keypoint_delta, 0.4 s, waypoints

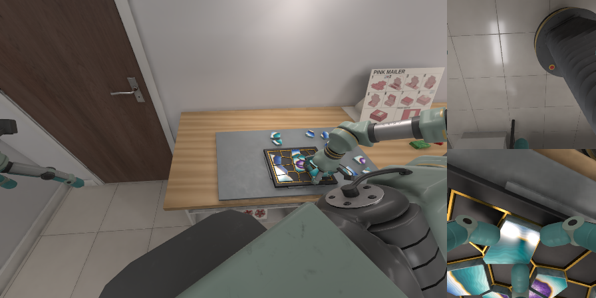R 392 581 367, 1 100 2, -100 1 5, 40, tips 0 -30 133, 25 13 132, -24 12 132. L -380 295 126, 0 100 0, 86 0 52, 142, tips 0 82 147, 71 -41 147, -71 -41 147. Base. Head -31 48. Camera 611, 0 75 67, 100 0 0

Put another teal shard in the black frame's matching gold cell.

R500490501508500499492500500t500496501i504503501m496503501 L500500500 B500500500 E501500
